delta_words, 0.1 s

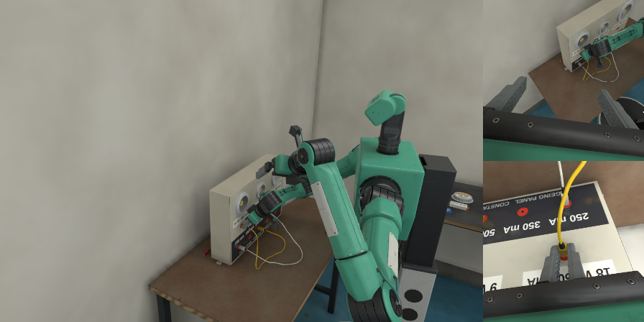R 24 874 1359, -52 79 32, -52 0 -85, 12. L 110 433 936, -36 63 69, 93 25 27, 110. Camera 1048, 0 38 93, 100 -1 0

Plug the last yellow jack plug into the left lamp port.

R right 2 near 1 tipaway 0 open 15 L right 1 tipaway 0
